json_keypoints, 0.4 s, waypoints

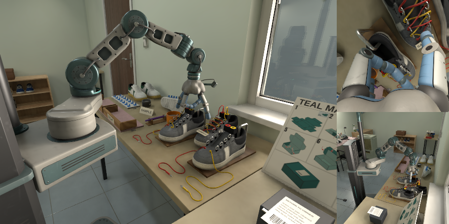R 562 -169 129, 0 1 -100, -98 22 0, 0, tips 0 -7 126, 98 0 156, 0 7 126, -98 0 156. Base. Camera -229 -583 456, 77 54 -35, 58 -82 0
{"arm": {"points": [561.9, -169.4, 249.4, 571.5, -170.9, 129.4, 552.0, -166.5, 129.4], "thumb": [0.0, -7.1, 126.4], "index": [97.6, 0.0, 155.8], "middle": [0.0, 7.5, 126.3], "ring": [-97.8, 0.0, 156.0]}, "base": [0.0, 0.0, 0.000]}

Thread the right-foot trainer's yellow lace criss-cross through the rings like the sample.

{"arm": {"points": [561.9, -169.4, 243.8, 571.9, -171.0, 123.8, 552.4, -166.7, 123.8], "thumb": [0.0, -1.5, 121.3], "index": [97.2, 0.0, 155.9], "middle": [0.0, -1.4, 117.2], "ring": [-97.7, 0.0, 156.0]}}
